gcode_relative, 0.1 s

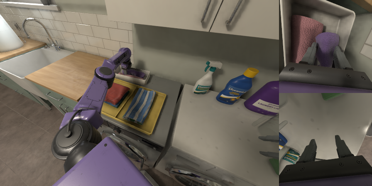R 579 -263 96, 16 37 -91, -92 -28 -27, 54. L 618 668 49, 22 26 -94, 88 36 30, 49. Base. Head 42 46. Camera 110 54 573, 52 46 -72, 67 -74 0

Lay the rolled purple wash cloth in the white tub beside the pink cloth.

T2 G91 G1 X0.7 Y0.7 Z-0.8 A0.0 B-0.3 C0.0 S45.9
